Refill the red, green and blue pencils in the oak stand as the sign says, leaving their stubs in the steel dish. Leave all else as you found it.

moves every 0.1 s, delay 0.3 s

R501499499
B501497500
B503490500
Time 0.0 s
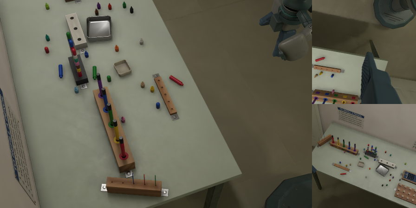C557 R584723439500600500523500403090e655610397

B505479500
B508468500
B511458499
B513450499
R501499501 B515444499
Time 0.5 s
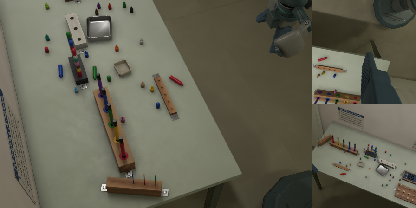C557 R581723443500600500523500403090e653610401

B516438500
B517434499
B518432499
B518433499
B517434500
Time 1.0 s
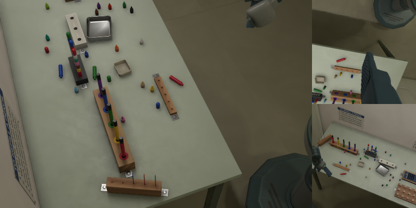C557 R567723470500600500523500403090e640610425

B516438499
B515443499
B513450499
B511458500
B509468500
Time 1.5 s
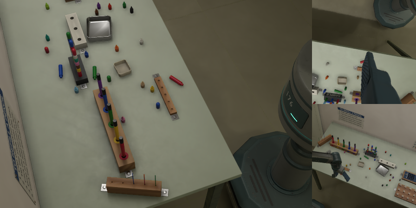C557 R550723504500600500523500403090e621610461

B506479500
B503490500
hold
hold
hold
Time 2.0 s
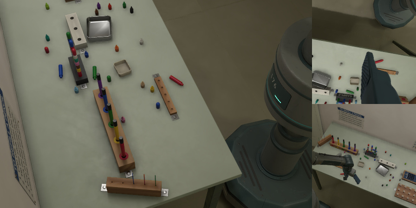C557 R542723517500600500523500403090e614610474

hold
R496502500501500501460
R491505498502500502460
R481511495503500504460
R472516493504500507460
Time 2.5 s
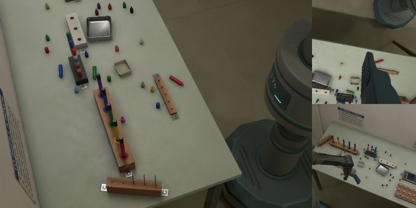C557 R542723517500600500523500403090e613610475

R463520490505500510460
R458523486505499511472
R455524482505499512500
R455523479504499513500
R457521475503499514500
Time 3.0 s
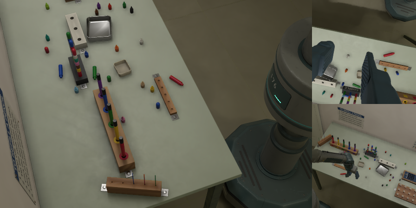C557 R528731515490599507522509403044e607612476

R459520471501498515500
R460519467500498515500
R462518465499497514500
R464517461498497514500
R468515461498497513500
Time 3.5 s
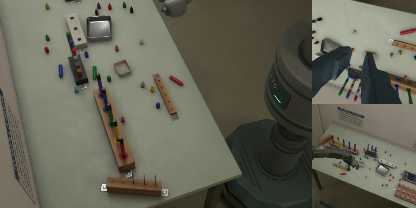C557 R505743503468594512521519404022e593617475

R479510470498498510500
R489504481498499506500
R495501489499499504500
R496501491500499504500
R495502489499499504500
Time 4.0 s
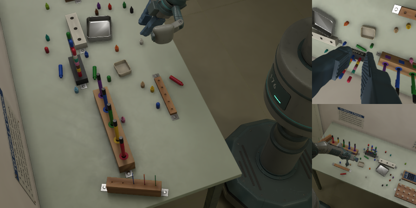C557 R489752487450586509521521405022e582622471

R495502488
R495502488498499502500
R495501489498499503500
R496501489498499503500
R494503484498498504500
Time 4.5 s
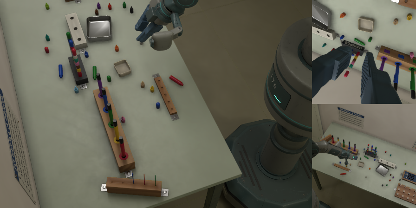C557 R486753482446584507520521404022e580623469

R487507469496497508500
R483510455494496510500
R484511448492496511500
R487509447491495511500
R491509446491495511500
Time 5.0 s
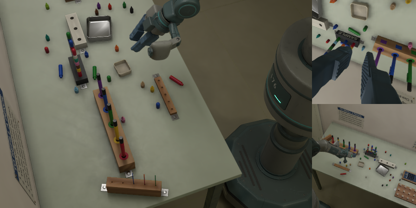C557 R480756471438578501521519404022e576626467

R493507446490495511500
R497506447490495510500
R499505452490495508500
R502504460491495506500
R503502470493496505500
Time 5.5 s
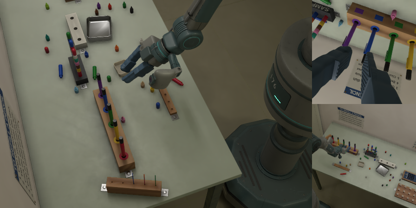C557 R474761444425565485526508404022e566633458

R503500480495497504500
R502500489
hold
R501498499
hold
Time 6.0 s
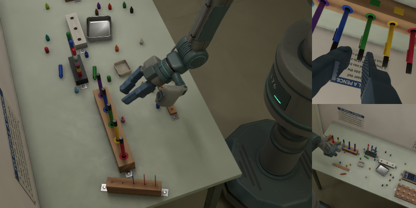C557 R474763427421555473532500405022e561639451

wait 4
R502498501
hold
R501498500
hold
hold
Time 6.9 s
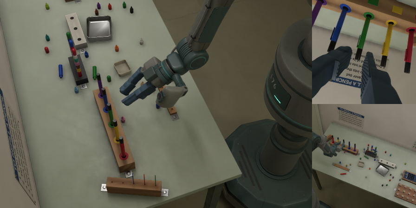C557 R474763427421555473532499405022e561639450

R497498499
R492497497
R485499494
R481502492
R480503492
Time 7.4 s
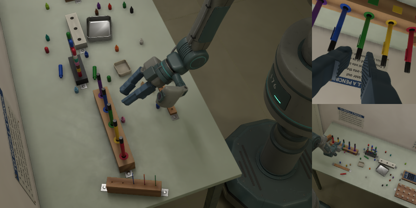C557 R473763427421555473532499405022e561639450

R481502493
R484501495
R488502497
R492501499
R495500500
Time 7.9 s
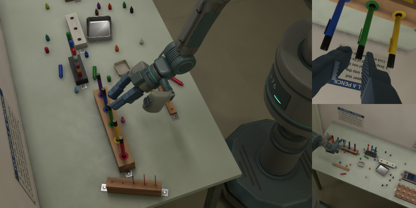C557 R464764423421555473532499405022e558643448

R499500501
hold
R501498501500500500478
hold
hold
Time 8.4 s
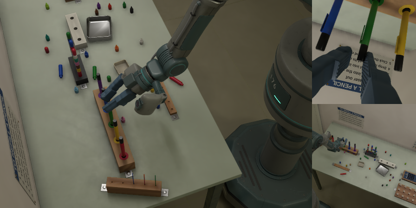C557 R459765423421555473532499405022e556646448

hold
hold
hold
R500499503
R499499505
R499498504
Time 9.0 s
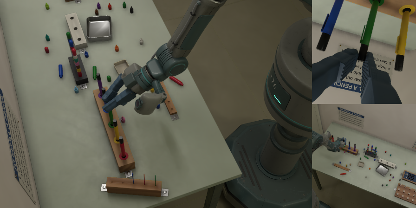C557 R459765423421555473532499405012e556646448

R500497503
R500496502
R501494502
R501491500
R502490497
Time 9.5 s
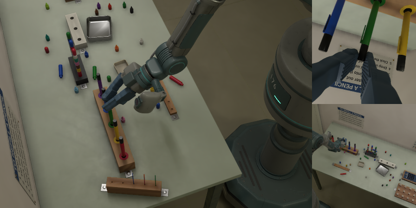C557 R459765423421555472533498405012e556646449

R502488497
R502486498
R502487500
R501489500
R501493500
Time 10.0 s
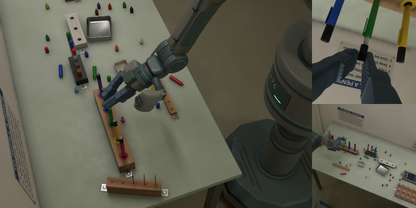C557 R459760423421555473532499405012e558642449

hold
hold
hold
R506499502
R514500503
R524501503
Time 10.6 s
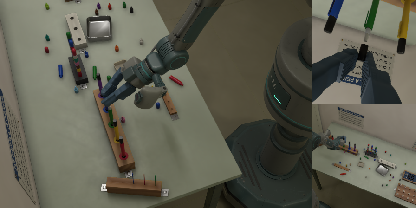C557 R459758423421555473532499405012e560641449

R531503503
R529507502
R523514500
R516527499
R512540499
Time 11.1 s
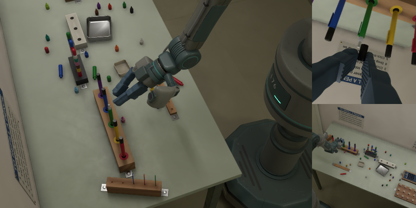C557 R469759424421555473532500405012e562638449

R508550499
R506553500
R504551500
R503545500
R502535500
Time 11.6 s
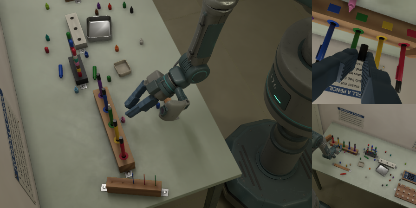C557 R476778423421555473532499405012e554648446

R502526500
R502516501
R501509500
R500504500
R501502500
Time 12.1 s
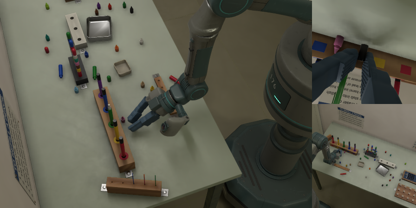C557 R477798423421555473532499405012e543667444

hold
hold
hold
R501500500500500500510
hold
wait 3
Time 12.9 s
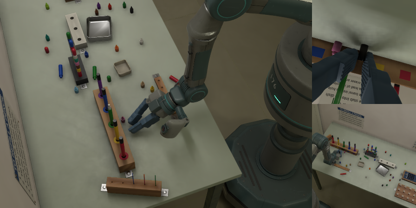C557 R477800424421555473532500405012e542670443

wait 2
R502498499
R502495498
R502491498
R501486499
R501482499
R500476500500500500493
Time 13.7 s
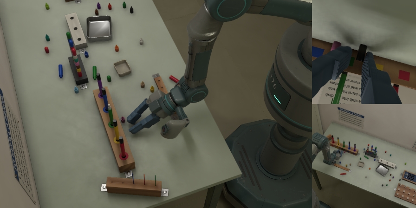C557 R477800423421555473532500405022e542670443

R498471501
R494464503
R491459504
R489456505
R488457505
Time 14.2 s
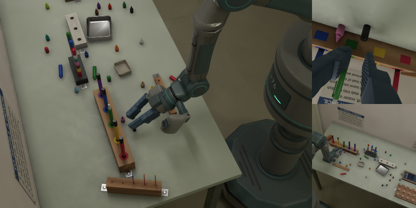C557 R477790423421555473532500405020e546661444

R488462505
R490470504
R493478503
R496485502
R499491501
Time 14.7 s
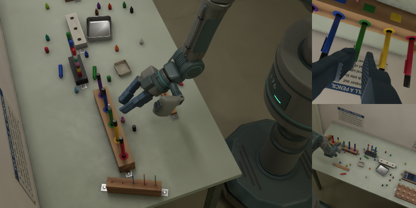C557 R471769425421555473532499405015e556645448

hold
hold
R501499500
hold
R498499499
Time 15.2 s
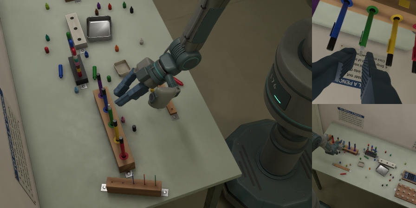C557 R469763426421555473532499405015e560641450

R493500497
R487501495
R482502493
R482502493
R486502496
R491501499
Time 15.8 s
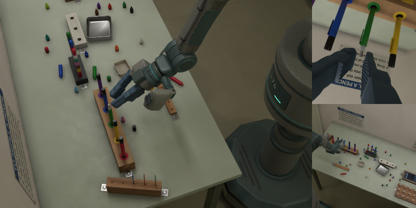C557 R464764425421555473532499405015e559642449

R495500501
R498500501
hold
hold
R501498500500500500485
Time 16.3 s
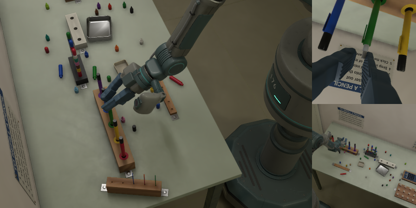C557 R458765423421555473532499405015e556646448

hold
hold
hold
hold
hold
R500499502
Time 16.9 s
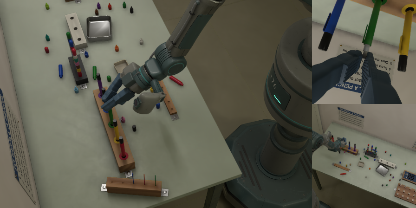C557 R458765423421555473532499405005e555646449

R500499504
R500498504
R500497503
R500496503
R501494502
R502493499
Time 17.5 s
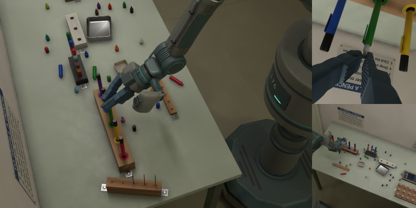C557 R458765424421555472533498405005e555646449

R502493497
R502492497
R502492498
R501494499
hold
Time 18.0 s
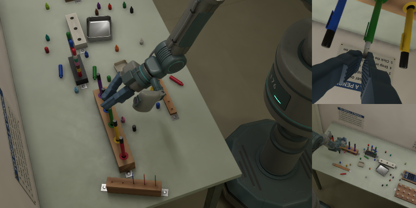C557 R458763424421555473532499405005e556645449

hold
hold
R506499500
R512500498
R521500494
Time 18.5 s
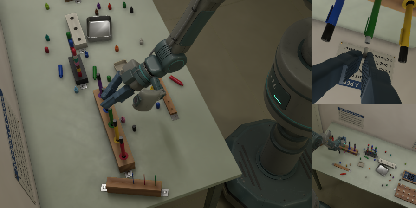C557 R458761423421555473532499405005e557644449

R528501490
R532502485
R531504481
R526510482
R521517485
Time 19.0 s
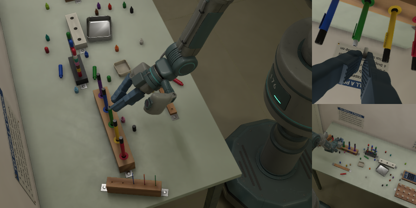C557 R467762420421555473532500405005e560641447

R516528488
R513538490499500500500
R510546493
R507548496
R504544498
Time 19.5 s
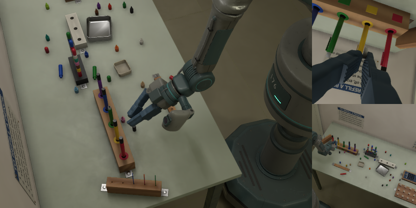C557 R478772412421555473532500405005e559644439

R503537499
R502528500
R502521500
R501514500
R501509501
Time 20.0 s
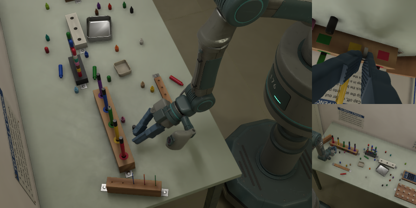C557 R481795410421555473532499405005e548664432

R500504501
R501502501
hold
hold
R501500500500500500510
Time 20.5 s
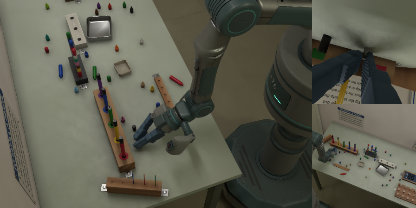C557 R481801410421555473532499405005e545671431

hold
hold
hold
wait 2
R501498500
R502497499
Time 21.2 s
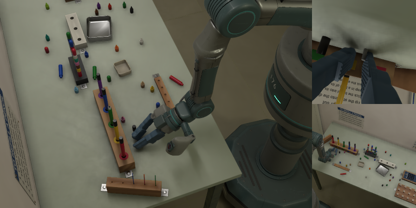C557 R481801410421555473532499405016e545671431

R502495498
R501491498
R501487499
R501482500
R500478502500500500509
R500476505500500501500
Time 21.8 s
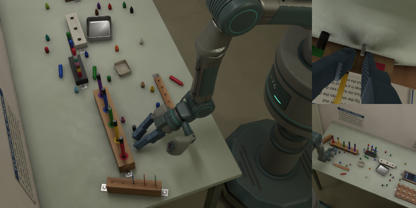C557 R481799409421555473532499405016e546670431

R498478512499500502500
R495482519498500504500
R492487526498500505500
R489491530498500506500
R487494528498500506500
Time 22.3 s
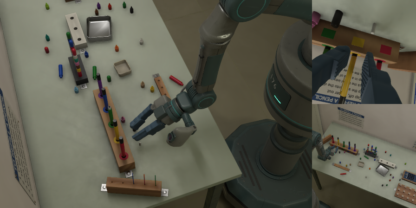C557 R480789412420553472532499405025e549661434

R484497521498500505500
R481498511499500503500
R479500503500500502500
R479500497
R480500494
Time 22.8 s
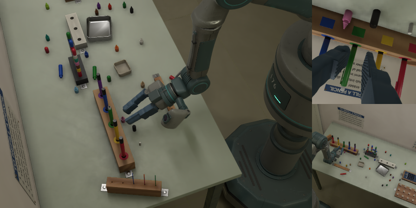C557 R474786424416545470533499406025e545662445

R483501494
R487502496
R491501498
R495500500
R498500501
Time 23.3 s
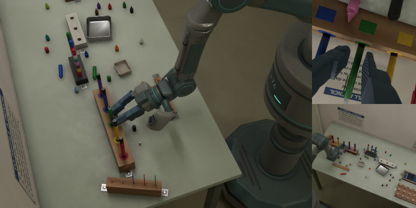C557 R463787423415544470533499406025e543666446

hold
hold
R501498501500500500475
hold
hold
hold
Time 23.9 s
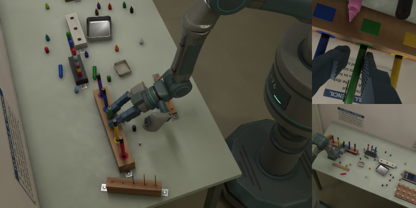C557 R460788423415544470533499405025e543668446

hold
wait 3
R501497499
R501494500
R501491500
R501488500
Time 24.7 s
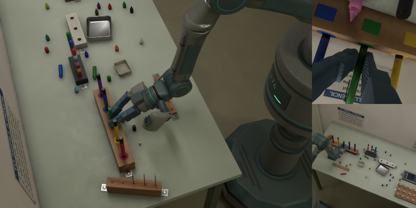C557 R460787423415544470533499405012e543668446

R501485500
R501482500
R501478500
R501476500
R501478500
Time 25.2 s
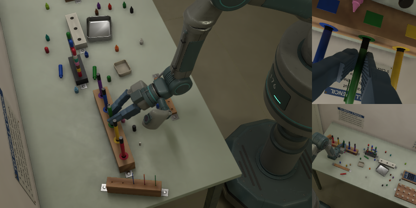C557 R460784423415544470533499405012e544664447

R501484500
R501490500
hold
hold
hold
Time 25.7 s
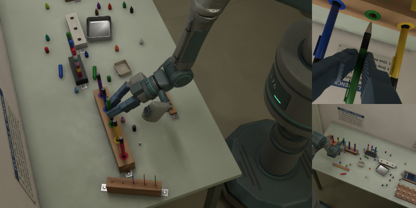C557 R460773423415544470533499405012e549656447

R505498502497503500500
R509498507493506499500
R513497517488512498500
R514498528482516497500
R510499540478520496500
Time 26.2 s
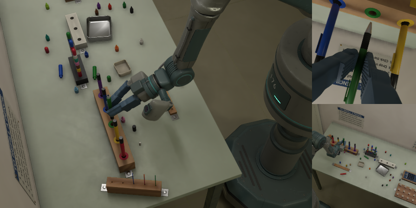C557 R462773424415543471530496405012e549655447

R504500550476522496500
R498501555476522497500
R494502556477521498500
R490502556478520499500
R488501556479520500500
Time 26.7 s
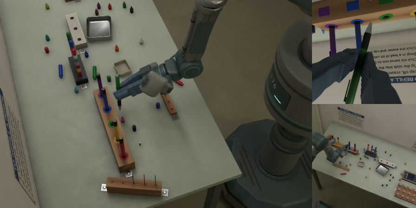C557 R466773445410540486495457410012e549654456

R488501556479519501500
R487501555480518501500
R485501555480517502500
R484502554480518502500
R483503553480518503500
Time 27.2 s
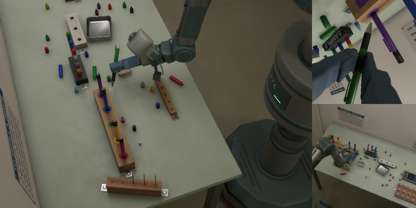C557 R461774472407538500471428437012e547657467

R480503552480517504500
R477505550481517505500
R474506549481517505500
R470508545482516505500
R467509542482515505500
